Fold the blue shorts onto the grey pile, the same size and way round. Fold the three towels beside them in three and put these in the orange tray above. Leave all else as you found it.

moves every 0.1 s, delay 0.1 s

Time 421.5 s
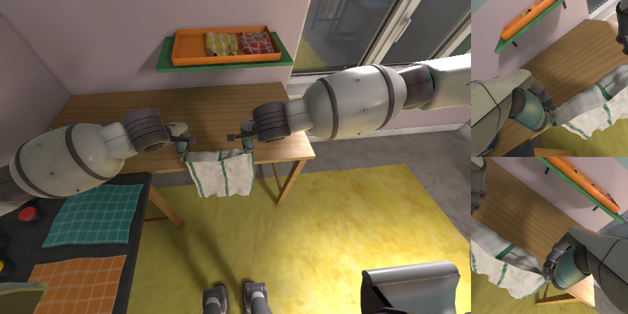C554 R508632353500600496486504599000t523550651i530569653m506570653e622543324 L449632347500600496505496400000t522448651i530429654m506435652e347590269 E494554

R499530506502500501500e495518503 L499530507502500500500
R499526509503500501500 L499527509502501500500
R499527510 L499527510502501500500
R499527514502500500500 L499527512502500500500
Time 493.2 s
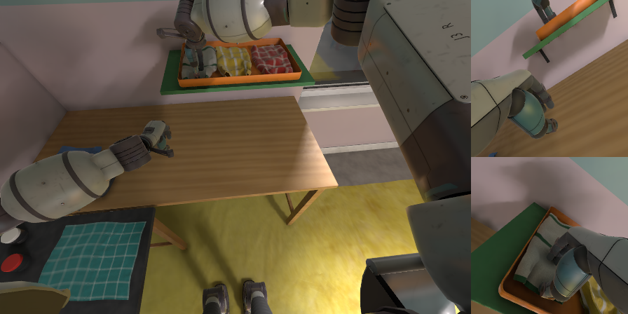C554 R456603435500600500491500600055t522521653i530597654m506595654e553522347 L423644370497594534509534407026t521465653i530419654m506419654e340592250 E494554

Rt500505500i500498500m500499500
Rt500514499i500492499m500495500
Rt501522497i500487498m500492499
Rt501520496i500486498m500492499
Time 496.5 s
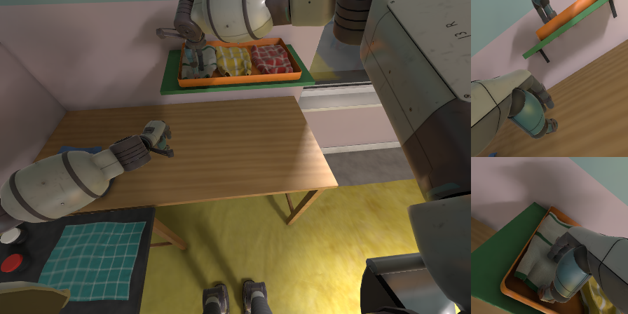C554 R456602434500600500491500600066t521516653i530602654m506603655e554522347 L423644370497594534509534407026t521465653i530419654m506419654e340592249 E494554

Rt500498500
R500502499t500498500m500501500
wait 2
Rt500498500m500499500
hold
Rt501498500
R500499500500500500500
R500496501
R499491501
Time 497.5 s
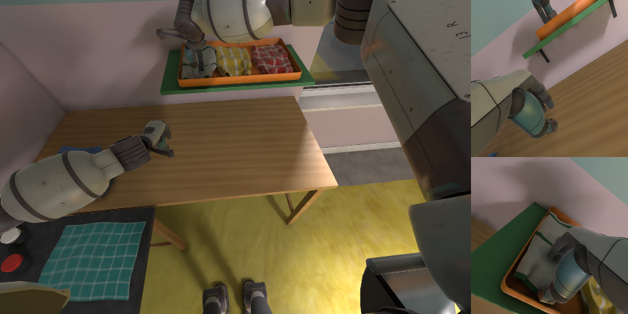C554 R456602433500600500490500600068t522514653i530602654m506602654e554521347 L423644370497594534509534407026t521465653i530419654m506419654e340592249 E494554

R499484501t499500500
R500479501t500501500
R503474500502499500500
R506472499503499500500t500501500m500499500e510481495
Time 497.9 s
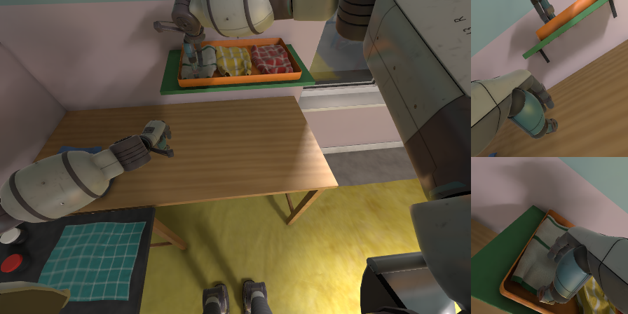C554 R456597434500600500491500600068t522513653i530602654m506602654e555519347 L423644370497594534509534407026t521465653i530419654m506419654e340592249 E494554

R510471497504500500500
R514471497505500500500
R516474496505500500500
R517474496504500501500
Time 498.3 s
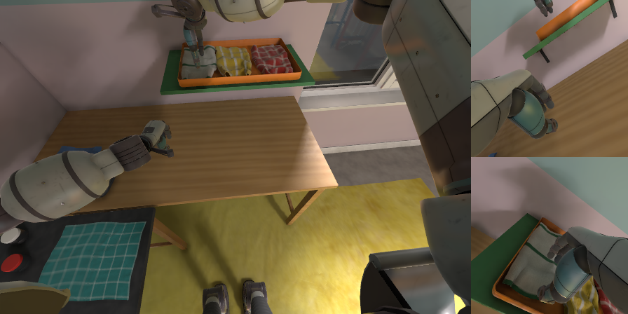C554 R458587433500600505490495599068t522514653i530602654m506602654e560512345 L423644370497594534509535407026t521465653i530419654m506419654e340592249 E494554

R517475497504500501500e521484493
R518476497504500501500e521484492
R519477496505500500500e521485491
R521477496505500500500e523487491
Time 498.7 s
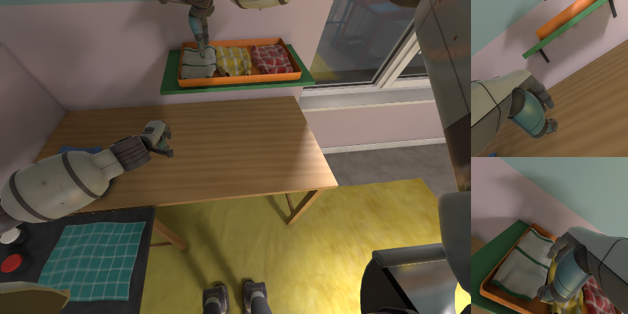C554 R466575432499599512490488599067t522514653i530602654m506602654e569506342 L423644370497594534509534407026t521465653i530419654m506419654e340592249 E494554

R523479496505500500500e524488491
R524482496504500500500e525491491
R523482496504500501500e524491490
R520482497503500501500
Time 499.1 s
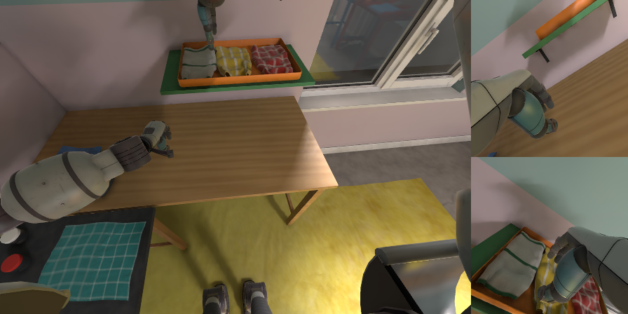C554 R475566430499598519490481598067t522514653i530602654m506602654e579501338 L423644370497594534509534406026t521465653i530419654m506419654e340592249 E494554

R517489497502500500500
R512493497502500500500
hold
R502499500
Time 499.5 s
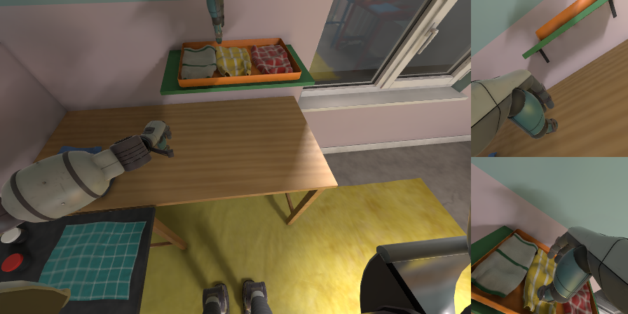C554 R481561430498597523490477597067t522514653i530602654m506602654e586499335 L423644370497594534509534407026t521465653i530419654m506419654e340592250 E494554

hold
hold
hold
R506499500t500499500i500501500m500501500
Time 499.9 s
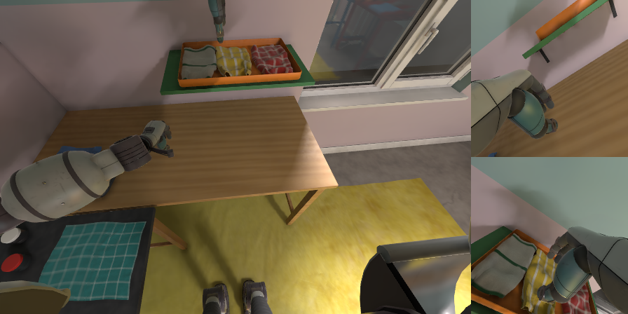C554 R482561430498597524490476597067t522514653i530602654m506602654e587499335 L423644370497594534509534407026t521465653i530419654m506419654e340592249 E494554

R513499500m500502500
R522498500t500497500i500503500m500503500
R528498499t500499500i500501500m500502500e522499491
R534498499t500496500i500504500m500504500e527499488
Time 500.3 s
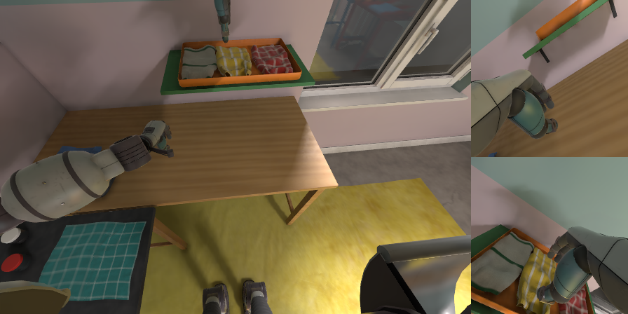C554 R488560430498597524490476597071t522512653i530604654m506604654e591499334 L423644370497594534509534407026t521465653i530419654m506419654e340592249 E494554

R537498499t500499500i500501500m500501500e529500487
R539497500t500496500i500504500m500504500e530502486
R540499499t500499500i500501500m500501500e531504485
R540498499t500496500i500504500m500504500e530504484
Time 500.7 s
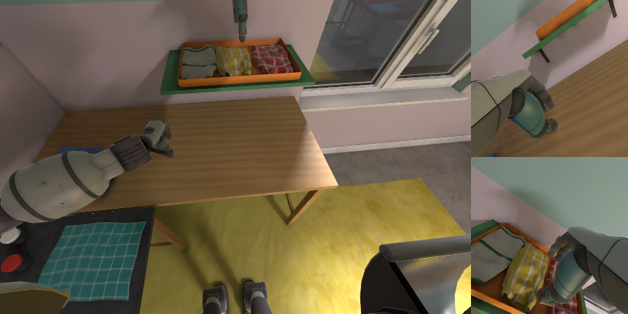C554 R503559429498597524490476597077t521509653i530607654m506607654e602499328 L423644370497594534509534407026t521465653i530419654m506419654e340592249 E494554

R540499499t500499500i500501500m500501500e529505484
R539500499t500496500i500504500m500504500e528506484
R539501500t500499500i500501500m500501500e527506484
R539500500t500496500i500504500m500504500e526506483
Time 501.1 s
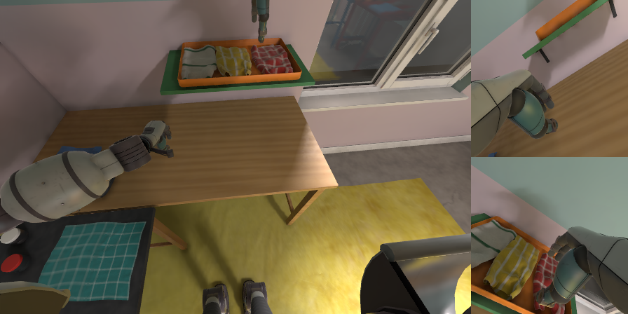C554 R519559429498597524490476597083t521507653i530610654m506610654e614501322 L423644370497594534509534407026t521465653i530419654m506419654e340592249 E494554

R539500499t500499500i500501500m500501500e526506482
R540501499500501500500t500495500i500504500m500504500e525507482
R539503499t500498500i500501500m500501500e524508482
R536502500t500496500i500504500m500504500e522508483
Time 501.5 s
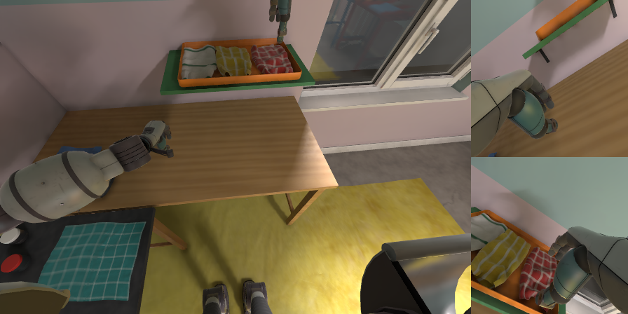C554 R535559428498597524491476597090t521503653i530613654m506613654e624504315 L423644370497594534509534407026t521465653i530419654m506419654e340592249 E494554

R531500500t500499500i500501500m500501500e518506485
R524503500t500496500i500504500m500504500e513505489
R518501500t500493500i500506500m500507500
R509499500t500490500i500509501m500510500
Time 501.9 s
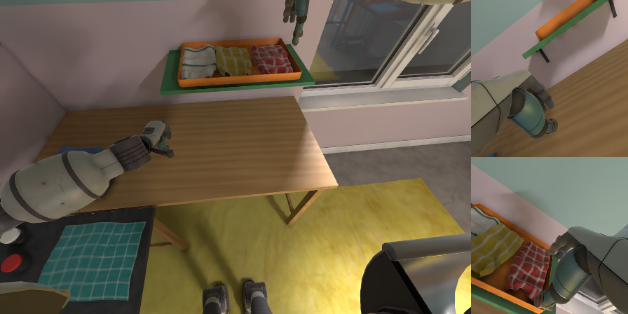C554 R545560428498597524491476597095t521500653i530616654m506616654e632507309 L423644370497594534509534407026t521465653i530419654m506419654e340592249 E494554

Rt500490499m500510500
Rt500493498i500506499m500508500
Ri500504499
Ri500504499
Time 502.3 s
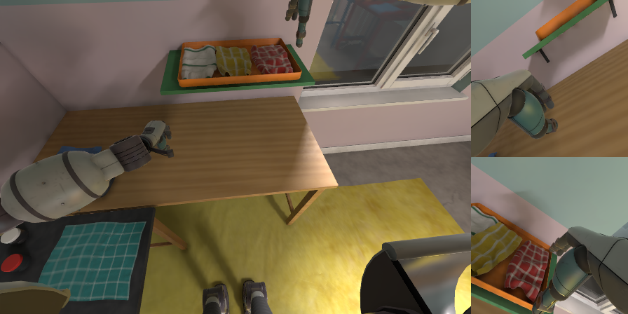C554 R548560428498597524491476597119t521488652i530626655m506629655e633507308 L423644370497594534509534407026t521465653i530419654m506419654e340592249 E494554

hold
hold
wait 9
R501501496 L500499499t500502500i500498500m500498500
R502501491501500500500 L501498498m500499500
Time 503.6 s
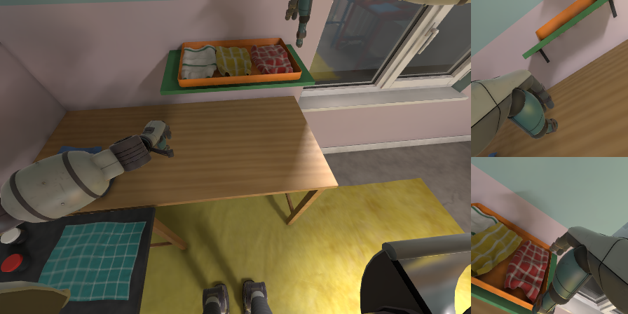C554 R548560428498597524491476597119t521487651i530628654m506630655e633507308 L423644370497594534509534407026t521465653i530419654m506419654e340592249 E494554

R504501485 L502497497t500505500i500495500m500496500
R504501481501499500500 L503496496t500502500i500499500m500499500
R505502477501500500500 L503495496501500500500t500504500i500496500m500496500
R505503475502500500500e516505483 L503495495t500501500i500499500m500498500
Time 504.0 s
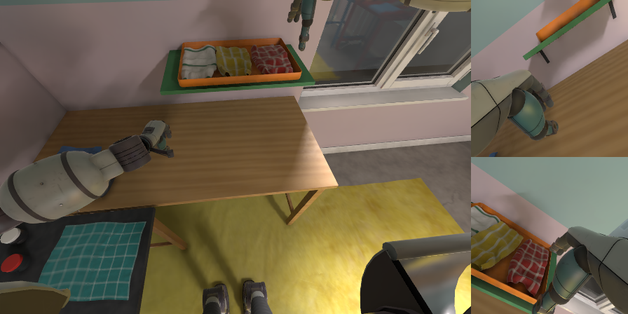C554 R549560422498597525490474596119t521487651i530628654m506630655e637509304 L424643369497594534509535407033t521469653i530416654m506416654e340592249 E494554

R506504474502500500500e516505482 L503495495t500504500i500496500m500495500
R506504474e516506482 L503495495t500502500i500499500m500499500
R506504474501500501500e515507482 L504494496t501504500i500496500m500496500
R506506474501500501500 L505494495501500501500t501502500i500499500m500499500
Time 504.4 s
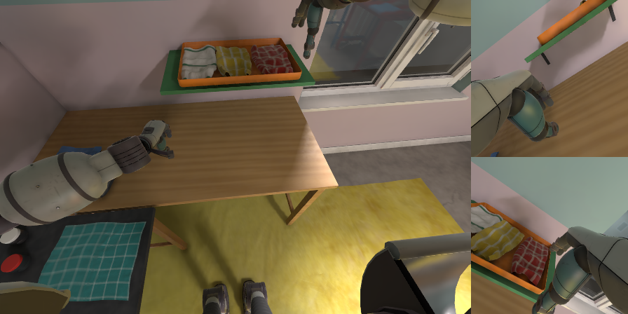C554 R551561413498596528491472595119t521487651i530628654m506630655e643511297 L425640367497594535509535407039t521471653i530412654m506412654e340592248 E494554

R505506475502500500500 L504493496t500504500i500496500m500496500
R505507475502500500500 L504495495t500502500i500499500m500499500
R505508475502499500500 L504495495t500504500i500496500m500496500
R505508475502499500500 L504494495t500501500i500499500m500499500
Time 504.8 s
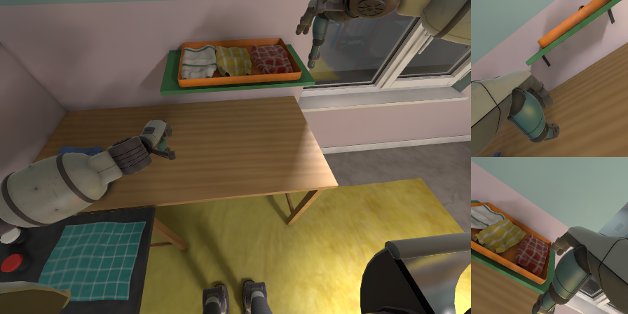C554 R553564402497595531491469594119t521487651i530628654m506630655e649515290 L426638365496593536509536407046t521475653i530409654m506409654e340592248 E494554

R506509475502500500500e512510482 L504494496t500504500i500496500m500496500
R506510475e512510482 L504494496501500500500t500502500i500499500m500499500
R505511475502500500500e511511482 L505494495t500505500i500496500m500496500
R504512476502500500500e512514482 L504494495t500501500i500499500m500499500
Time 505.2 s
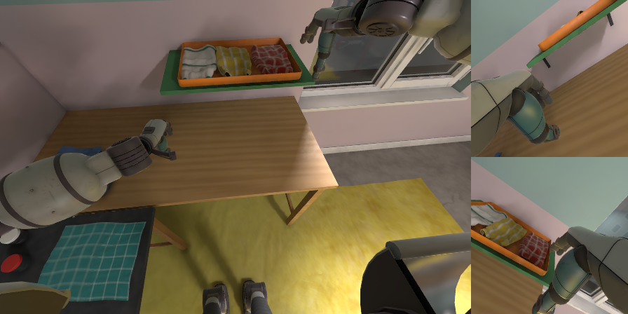C554 R556567391497594534491466594119t521487651i530628654m506630655e654520283 L428635363496593537509537408052t521478653i530406654m506405654e340591248 E494554

R504511478502500501500e509511483 L504494496t500504500i500496500m500496500
R504511481501500501500 L503495497t500501500i500499500m500499500
R503507486501500500500 L503496498t500504500i500496500m500496500
R502507489 L502498498500500500500t500507500i500493500m500494500
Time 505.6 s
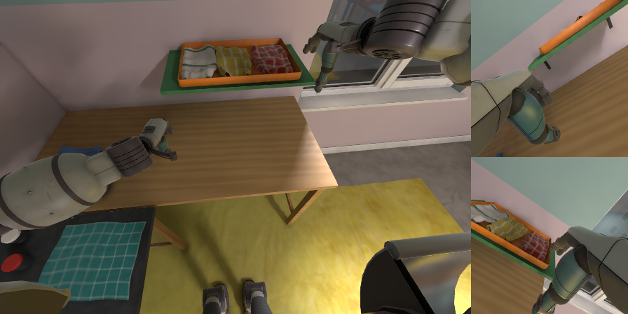C554 R557572384496593537491463592119t521487651i530628654m506630655e658525276 L429633362496593537509537408058t521481653i530403654m505402654e339591249 E494554

R501504495500500500500 Lt500510500i500490500m500491500
Lt500511500i500489500m500490500
R500500500 L500500500t501511500i500489500m500489500
Lt501511500i500490500m500489500
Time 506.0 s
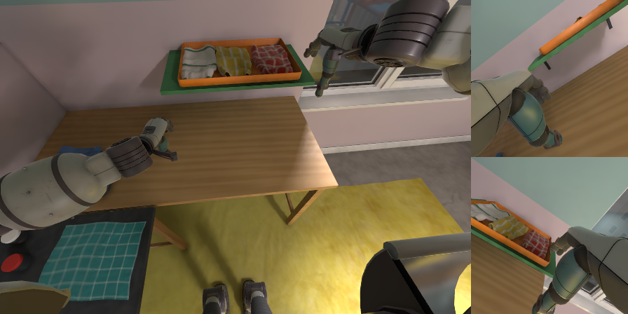C554 R558573381496593537491462592119t521487651i530628654m506630655e660527274 L430633361496593537509537408082t521493653i530391655m505391655e340591249 E494554

Lt500511500i500490500m500489500
Lt500511500i500493501m500489500
Lt500510499i500491500m500489500
Lt500508499i500492499m501491500
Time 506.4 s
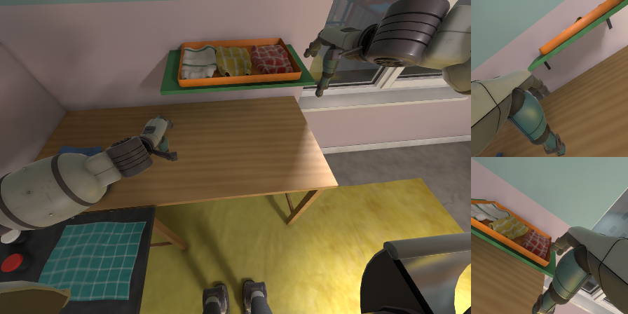C554 R558573381496593537491463592119t521487651i530628654m506630655e660527274 L430633361496593537509537408111t521508653i530378655m505376655e340591249 E494554

hold
hold
hold
hold
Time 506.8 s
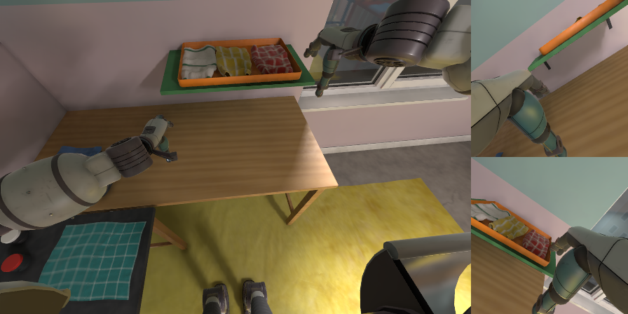C554 R558573381496593537491463592119t521487651i530628654m506630655e660527274 L430633361496593537509537408119t521514652i530372654m506370655e340591249 E494554

hold
hold
hold
hold
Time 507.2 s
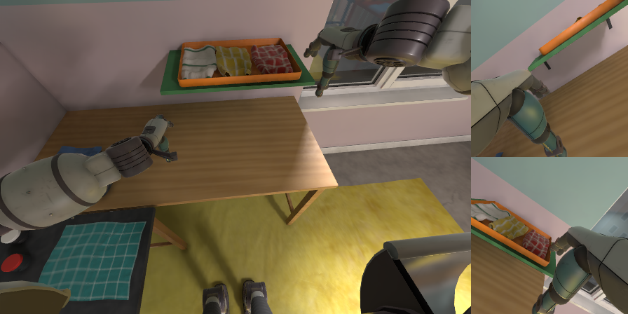C554 R558573381496593537491463592119t521487651i530628654m506630655e660527274 L430633361496593537509537408119t521514652i530372654m506370655e340591249 E494554

hold
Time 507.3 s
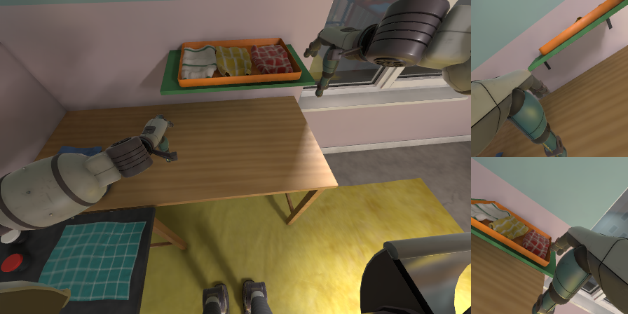C554 R558573381496593537491463592119t521487651i530628654m506630655e660527274 L430633361496593537509537408119t521514652i530372654m506370655e340591249 E494554

hold
hold
hold
hold
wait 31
done
